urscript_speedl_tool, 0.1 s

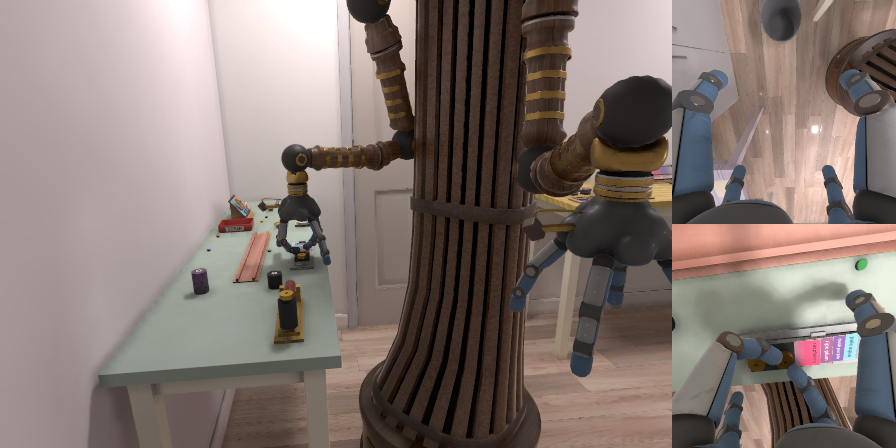R -122 411 1162, 0 100 1, 73 0 68, 16, tips 0 -17 163, 116 0 176, 1 19 163, -116 0 177. L 353 299 494, 0 100 0, -74 0 67, 195, tips 0 110 179, 110 0 179, 0 -110 179, -110 0 179. Base. Camera 445, -1 27 96, 100 4 0

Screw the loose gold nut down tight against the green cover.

speedl(in_tool([0.000, 0.000, 0.000, 0.00, 0.00, 0.00]), a=5) # right
rq_move(253) # right
set_thumb([-0.005, -0.070, 0.070]) # right
set_index([0.000, 0.000, 0.000]) # right
set_middle([0.020, 0.105, 0.105]) # right
set_ring([0.000, 0.000, 0.000]) # right
speedl(in_tool([0.000, 0.000, 0.000, 0.00, 0.00, 0.00]), a=5) # left
rq_move(0) # left
set_thumb([0.000, 0.000, 0.000]) # left
set_index([0.000, 0.000, 0.000]) # left
set_middle([0.000, 0.000, 0.000]) # left
set_ring([0.000, 0.000, 0.000]) # left
set_base([0.000, 0.000, 0.00])
